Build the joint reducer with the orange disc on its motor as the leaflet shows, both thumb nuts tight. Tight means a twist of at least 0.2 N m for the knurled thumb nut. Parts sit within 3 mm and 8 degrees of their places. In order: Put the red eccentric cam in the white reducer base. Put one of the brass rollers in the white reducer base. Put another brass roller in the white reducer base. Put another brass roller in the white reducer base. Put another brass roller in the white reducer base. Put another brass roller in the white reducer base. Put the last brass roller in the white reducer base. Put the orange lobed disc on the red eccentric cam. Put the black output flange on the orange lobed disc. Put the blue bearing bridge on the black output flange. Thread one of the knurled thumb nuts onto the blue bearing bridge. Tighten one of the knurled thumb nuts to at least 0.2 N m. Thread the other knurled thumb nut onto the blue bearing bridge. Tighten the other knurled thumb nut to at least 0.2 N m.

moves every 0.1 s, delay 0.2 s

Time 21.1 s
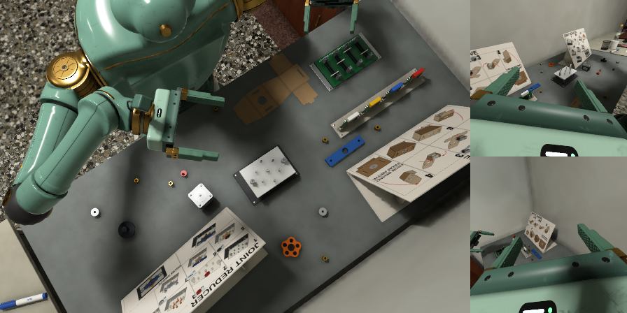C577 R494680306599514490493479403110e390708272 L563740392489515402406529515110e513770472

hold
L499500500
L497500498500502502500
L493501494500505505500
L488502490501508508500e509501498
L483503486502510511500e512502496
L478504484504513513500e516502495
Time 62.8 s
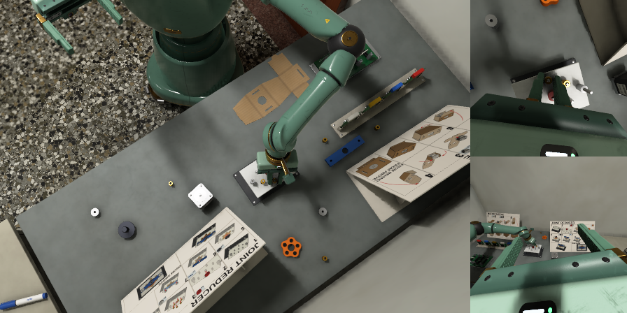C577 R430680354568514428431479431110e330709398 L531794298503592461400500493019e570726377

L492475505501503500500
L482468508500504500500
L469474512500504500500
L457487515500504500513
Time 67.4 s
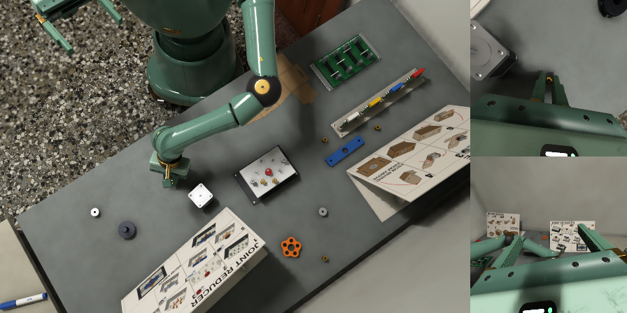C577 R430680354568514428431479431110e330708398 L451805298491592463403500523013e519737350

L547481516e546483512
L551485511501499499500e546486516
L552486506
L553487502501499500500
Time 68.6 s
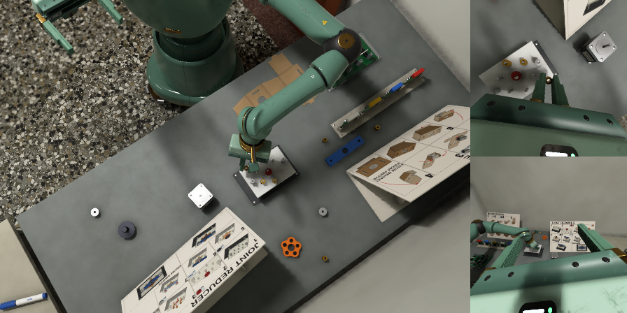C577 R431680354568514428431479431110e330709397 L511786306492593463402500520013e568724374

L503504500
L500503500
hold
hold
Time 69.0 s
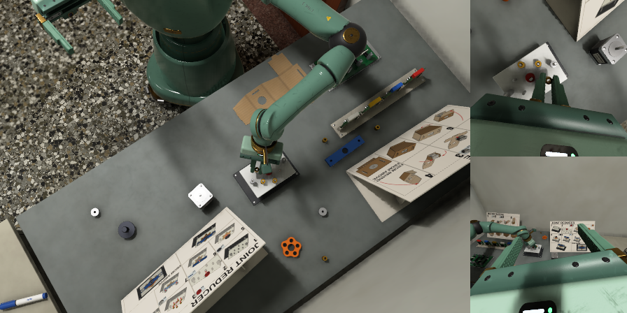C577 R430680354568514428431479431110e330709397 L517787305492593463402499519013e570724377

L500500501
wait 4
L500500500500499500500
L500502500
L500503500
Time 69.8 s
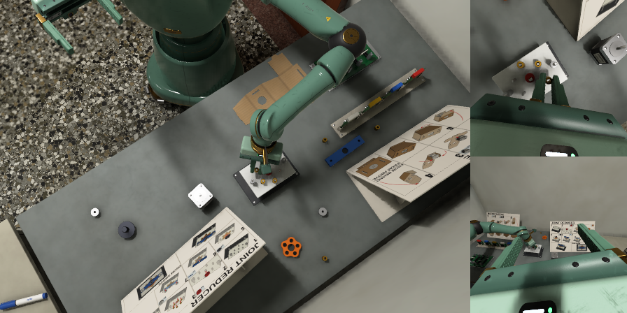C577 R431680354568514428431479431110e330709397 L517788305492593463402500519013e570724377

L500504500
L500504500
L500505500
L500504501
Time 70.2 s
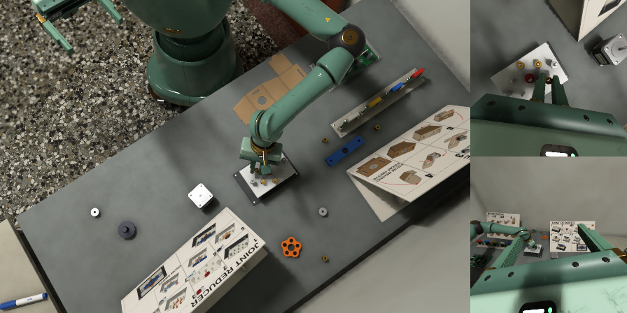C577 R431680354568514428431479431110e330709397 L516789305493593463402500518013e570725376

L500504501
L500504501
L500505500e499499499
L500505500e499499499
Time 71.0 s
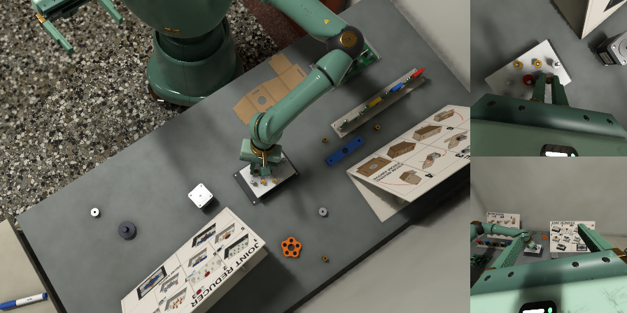C577 R430680354568514428431479431110e330708398 L517794305493593463402500518013e569726376

hold
hold
L500500500
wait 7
L500500500500500500510
L500500500500500500506
hold
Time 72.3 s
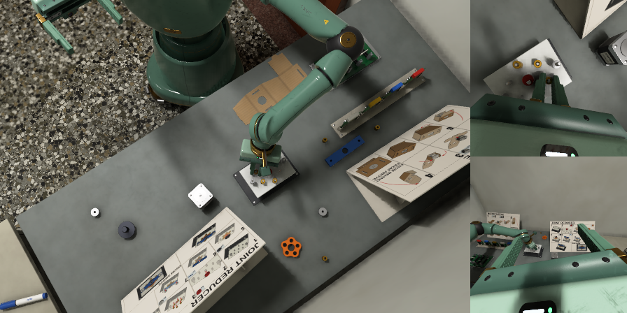C577 R430680354568514428431479431110e330708398 L517794305493593463402500518013e569726376

L500499501
L500497501
L500489501
L501481504500499500500
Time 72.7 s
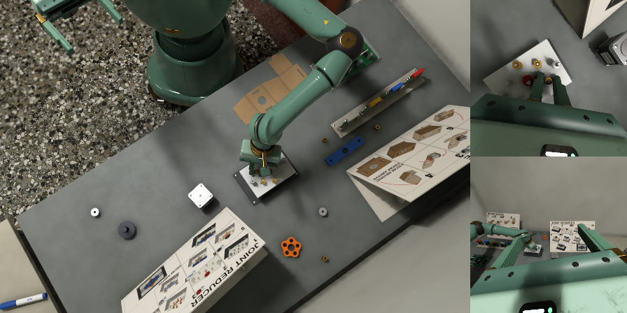C577 R430680354568514428431479431110e330708398 L517795305493593463402500518019e569726376

L505480519500495500500
L511485533501490500500
L517493540501485500500
L522500539501482500513
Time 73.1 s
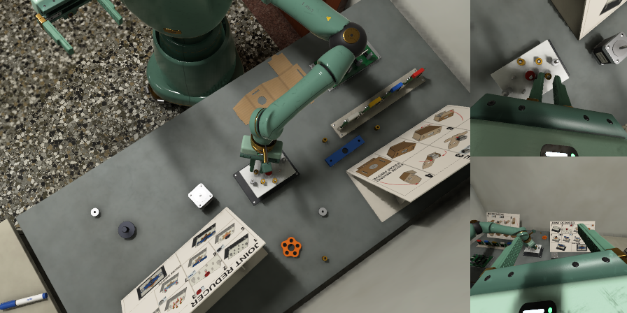C577 R430680354568514428431479431110e330708398 L517788308494593463401500515019e571724378

L529505534501481500500
L537507528502481500500
L542509522502481500500
L543510517501481500500
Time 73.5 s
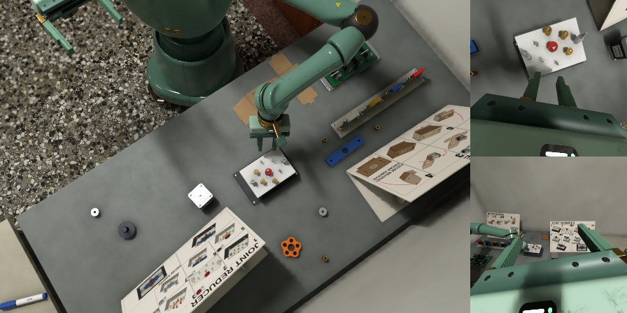C577 R430680354568514428431479431110e330709398 L526787324503593463400499491032e579723390

L544511512501481500500
L545511509501481500500
L545511507502481500500
L545510505501481500500
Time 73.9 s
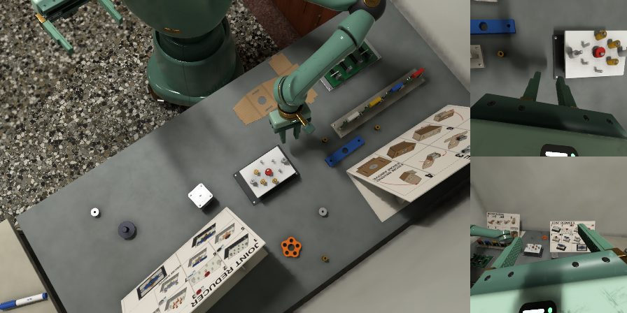C577 R430680354568514428431479431110e330709398 L545792332512593467407499463032e584723403

L544511505501481500500
L540512504501482500500
L530512503501486499500
L519510502500491499500
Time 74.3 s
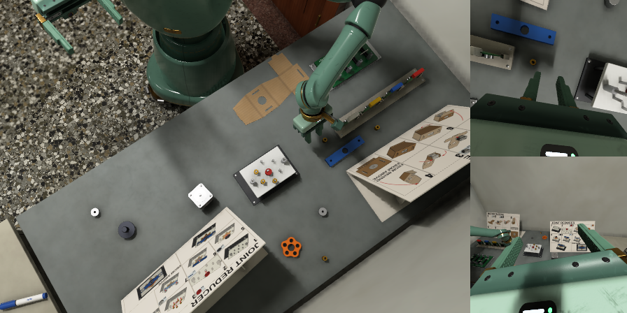C577 R431680354568514428431479431110e330708398 L564797334520594473421499438032e586722409

L508505501
L502501501500499500500
L500499500
hold
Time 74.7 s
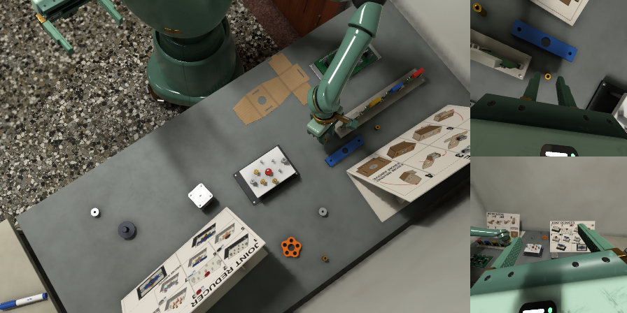C577 R431680354568514428431479431110e330708398 L573801335524594477431500428032e586722410

hold
L500500500
L500505500
L501511499
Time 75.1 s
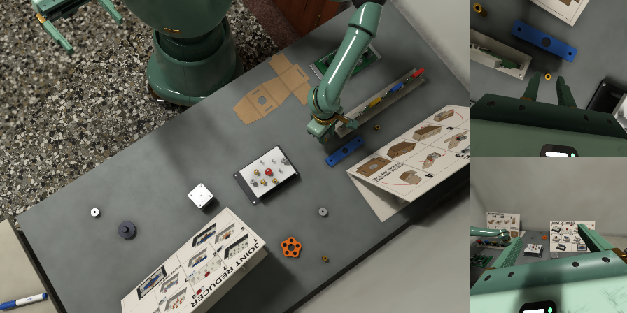C577 R431680354568514428431479431110e330708398 L573801335524594477431500427032e586722410

L501512499
L500512500
L499511500
L500509500
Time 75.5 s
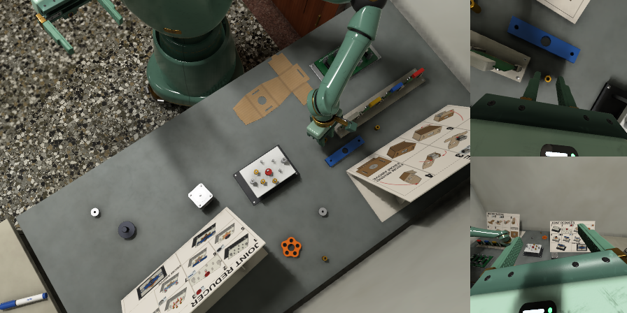C577 R431680354568514428431479431110e330708398 L574805335524594477431500428032e585723408

hold
L500501501
hold
L500499501500500500468
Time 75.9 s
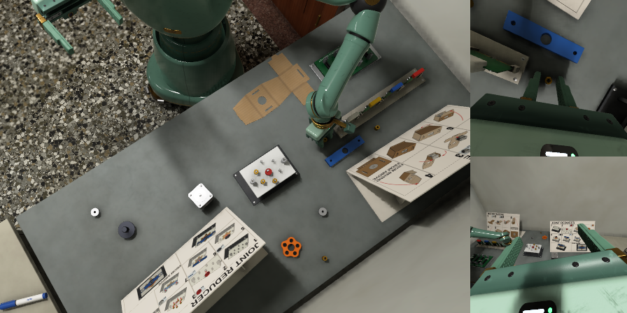C577 R431680354568514428431479431110e330708398 L574808335524594477431500428032e585723406

L500499500
hold
hold
hold
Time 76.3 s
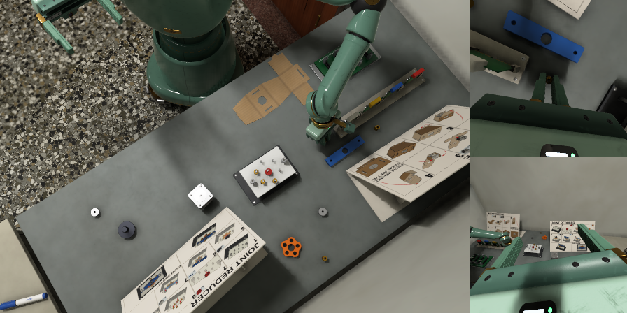C577 R431680354568514428431479431110e330708398 L574808335524594477431500427013e585723407

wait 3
L498490497
L495481493500501500500
L489477483500506500500
L483477473500512500500
L478478468500516500500
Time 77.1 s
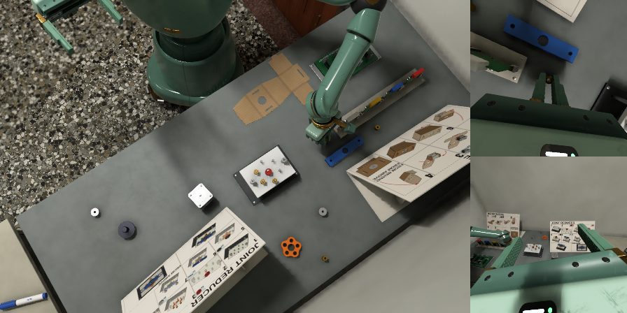C577 R431680354568514428431479431110e330708398 L573804333524594477431500428013e585723407

L475480468500518500500
L472481471499519500500e492496477
L468482474499519500500e491494478
L465482478499519500500e491497480
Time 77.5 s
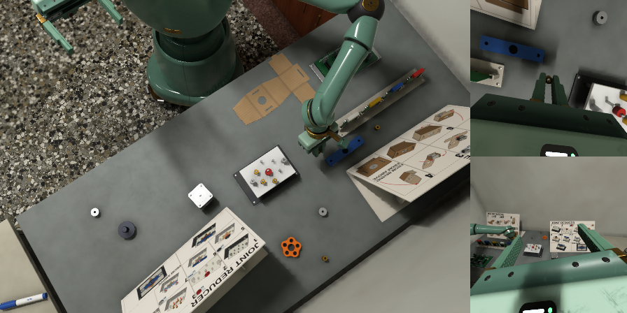C577 R431680354568514428431479431110e330708398 L564795320518594473417500445013e583724399

L462486483500519500500
L460488487500519500500
L461489490500518500500
L469495494500514500500
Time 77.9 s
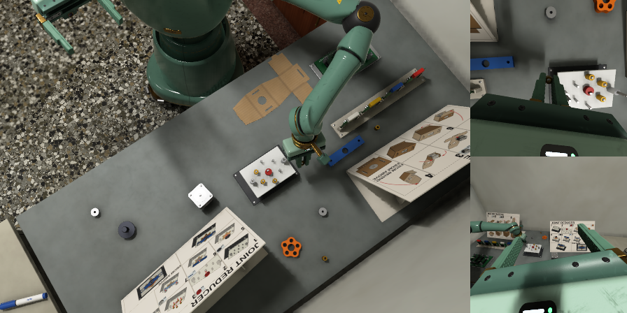C577 R431680354568514428431479431110e330708397 L549789310510594468404500470013e579722389

L479500496500509501500
L490503498499505501500
L497503500
L500503501500500500500
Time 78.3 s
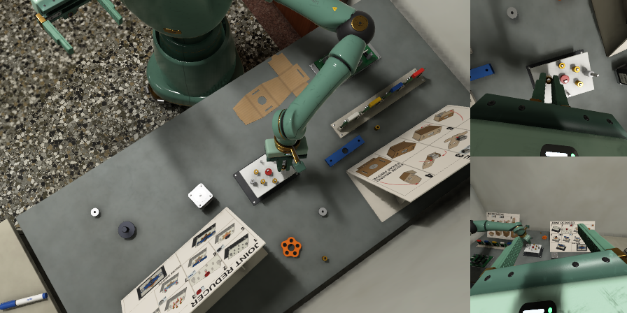C577 R430680354568514428431479431110e330708397 L536786307503594467400500491013e575722383

hold
hold
hold
hold
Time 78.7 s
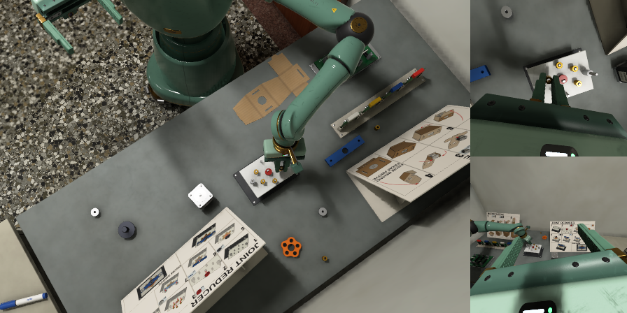C577 R431680354568514428431479431110e330708397 L535788307502594467400500493013e575723383

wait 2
L500500500
hold
L499501500
L499503500
L500504501
L500504501
L500505501
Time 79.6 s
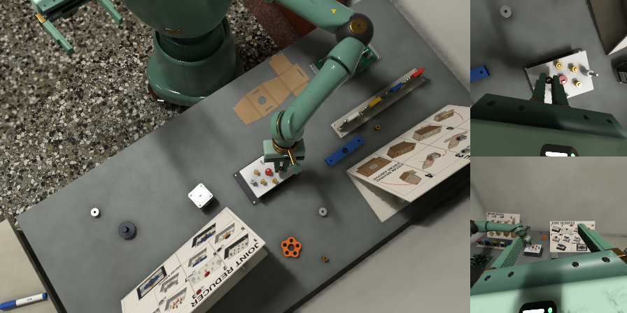C577 R430680354568514428431479431110e330709398 L535789306502594467400500493013e574723382

L500505500
L500505500
L500505500
L500504500
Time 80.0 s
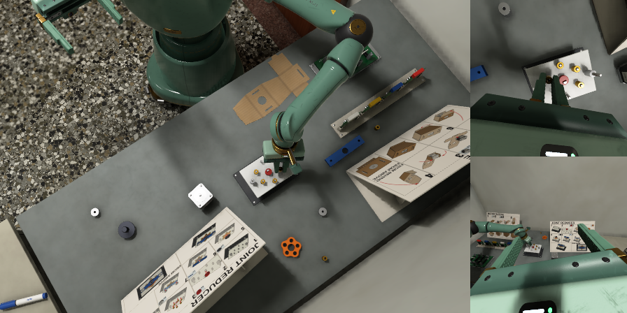C577 R431680354568514428431479431110e330708397 L535791306502594467400500493013e574724382

L500504500
L500504500
L500505500
L500504500
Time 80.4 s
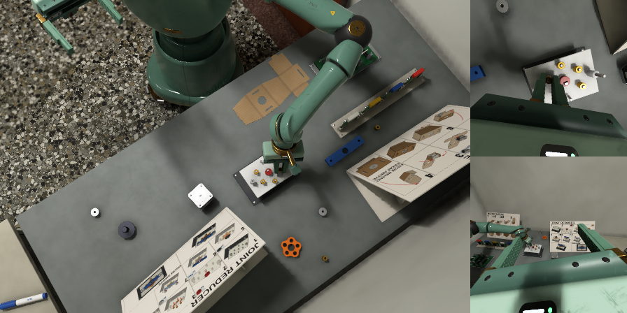C577 R431680354568514428431479431110e330708397 L535793306502594467400500493013e574724382

hold
hold
L500500500500500500510
L500500500500500500506
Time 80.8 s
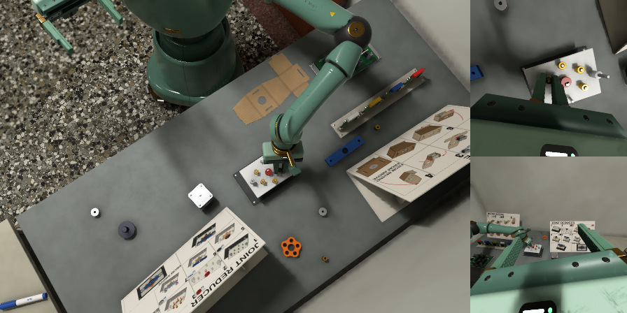C577 R430680354568514428431479431110e330708398 L535794306503594467400500493013e574725382

hold
hold
L500497501
L500489501501498500500
L504480501502496501500
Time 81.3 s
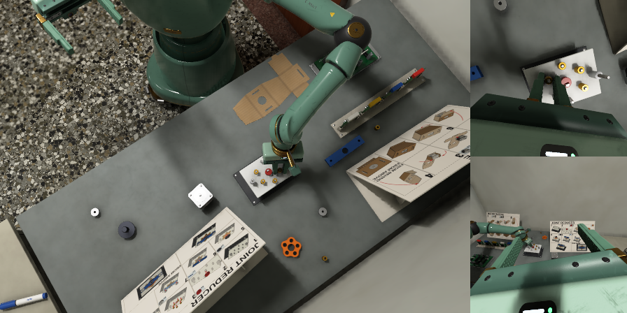C577 R430680354568514428431479431110e330709398 L535795306503594467400500493019e574725382

L520478502503493501500
L538480504504490502500
L549488508505489502500
L553494511505489502513
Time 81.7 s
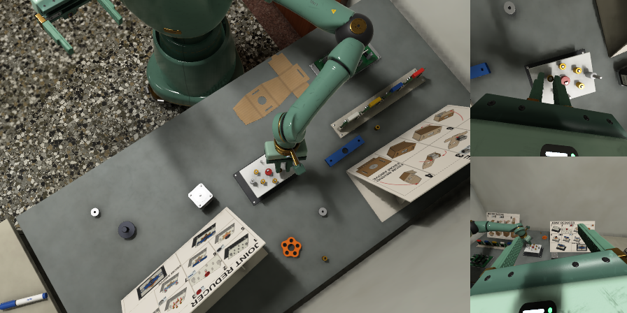C577 R430680354568514428431479431110e330709398 L538788307504595469401499487019e575723383

L553499516505489502500
L552502520505488502500
L551504523505488502500
L550505525505489502500
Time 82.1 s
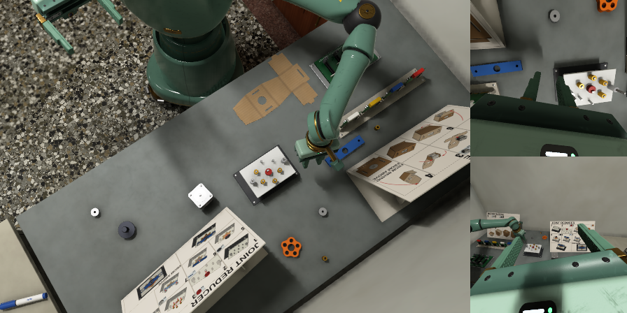C577 R430680354568514428431479431110e330709398 L560785312504597477405497470032e580722392

L550505527505489502500
L549506528505489502500
L548506529505489502500
L547507529505488502500
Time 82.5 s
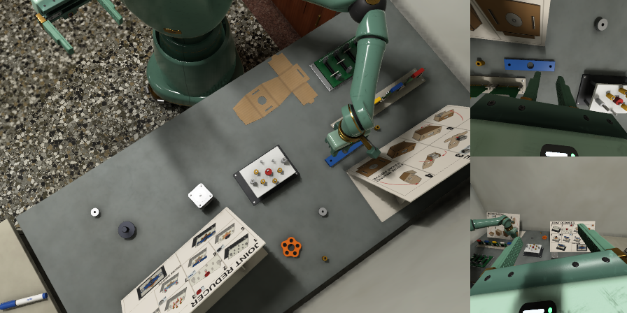C577 R431680354568514428431479431110e330709397 L582787323504599485411497454032e584722402

L546508530505488502500
L545510530505489501500
L541516528505490501500
L535521524504490501500
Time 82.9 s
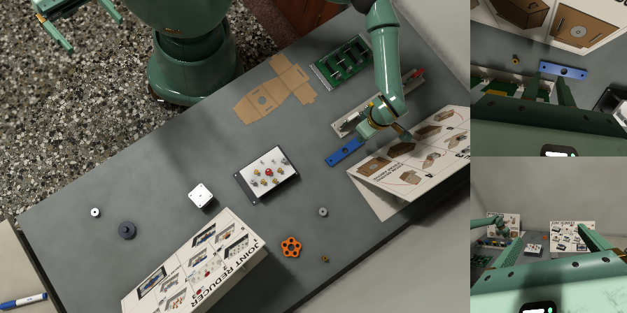C577 R431680354568514428431479431110e330709398 L602790335502600493421497439032e586721409

L522521515503492501500
L510517507502495501500
L502509502
L500503501
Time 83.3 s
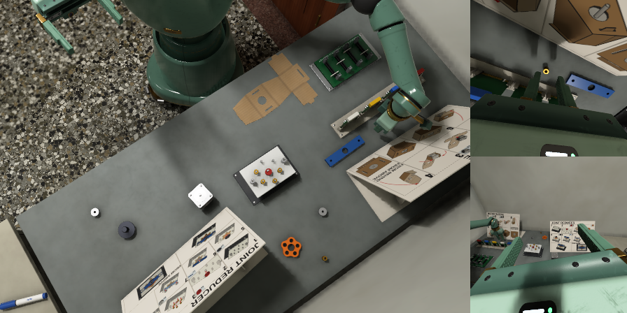C577 R431680354568514428431479431110e330709397 L617798345500600499430500429032e585722408

hold
hold
hold
hold
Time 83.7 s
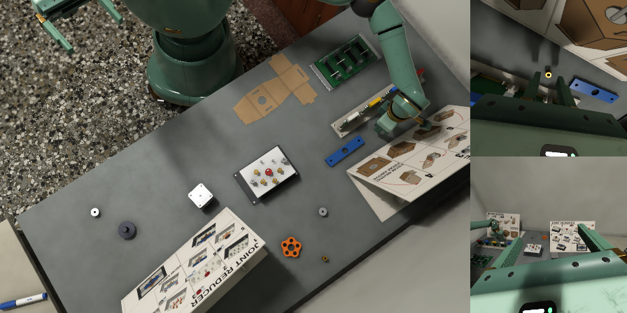C577 R431680354568514428431479431110e330708397 L617801346500600500431500428032e585723406

L499505501
L498512502
L498514502
L499513501
L500511500
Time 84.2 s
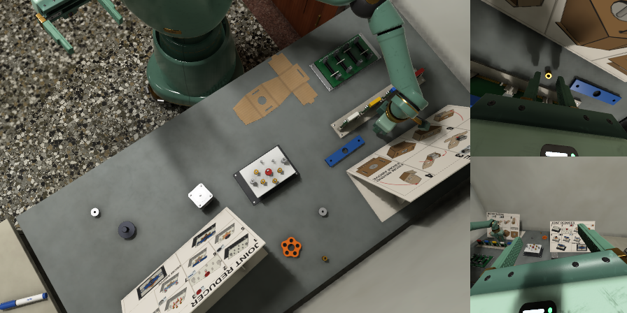C577 R431680354568514428431479431110e330708398 L617803346500600500431500428032e585723406

L500509501
L500505501500499500500
hold
L500500500500500500500
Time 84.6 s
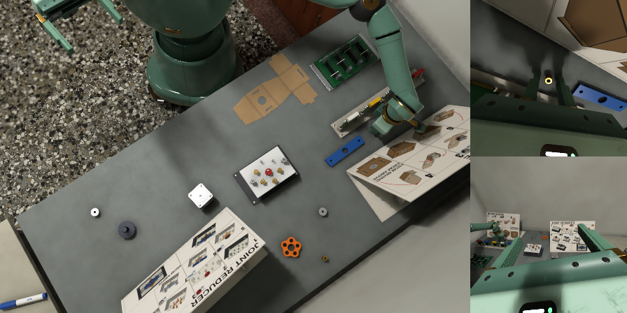C577 R431680354568514428431479431110e330709398 L617809346500600500431500428032e584725404

L499500500500500500468
hold
L500499500
hold
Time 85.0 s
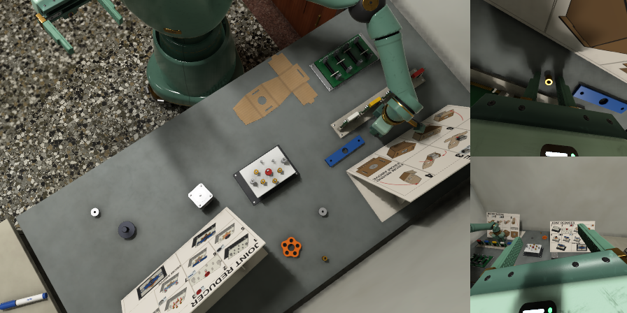C577 R431680354568514428431479431110e330708398 L617809346500600500432500427032e584725404

hold
hold
hold
hold
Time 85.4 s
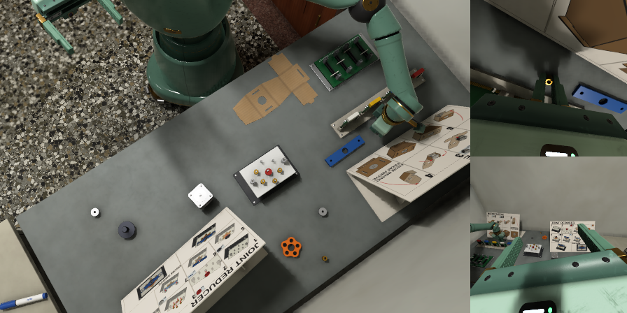C577 R431680354568514428431479431110e330709398 L617809346500600500432500427013e584725404

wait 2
L500489501500501500500
L498478500500503500500
L492466498500504500500
L483460495500505500500
L471463491500506500500
